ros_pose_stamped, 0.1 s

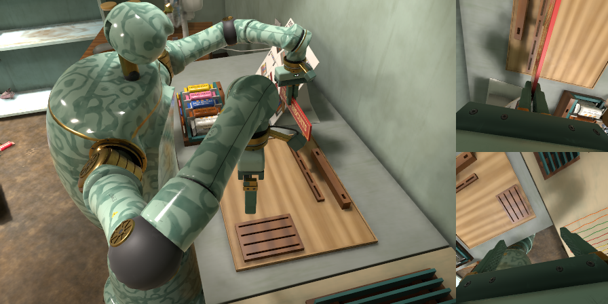R 371 -244 314, 0 0 -100, 0 -100 0, 110. L 518 251 194, 1 -1 -100, -97 -23 -1, 5. Base. Camera 357 -734 838, -4 75 -66, 100 3 -3
right_pose: {position: {x: 0.3705, y: -0.2440, z: 0.3136}, orientation: {x: -1.000, y: 0.000, z: 0.001, w: 0.001}}
right_gripper: {position: 0.1100}
left_pose: {position: {x: 0.5182, y: 0.2509, z: 0.1944}, orientation: {x: -0.784, y: 0.620, z: -0.007, w: 0.001}}
left_gripper: {position: 0.0053}
base: {forward: 0.0000, left: 0.0000, turn_left: 0.000}

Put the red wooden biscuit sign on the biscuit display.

right_pose: {position: {x: 0.3704, y: -0.2441, z: 0.3137}, orientation: {x: -1.000, y: 0.000, z: 0.000, w: 0.000}}
left_pose: {position: {x: 0.4852, y: 0.2944, z: 0.1940}, orientation: {x: -0.784, y: 0.620, z: -0.004, w: -0.001}}
left_gripper: {position: 0.0000}
base: {forward: 0.0002, left: -0.0002, turn_left: 0.000}
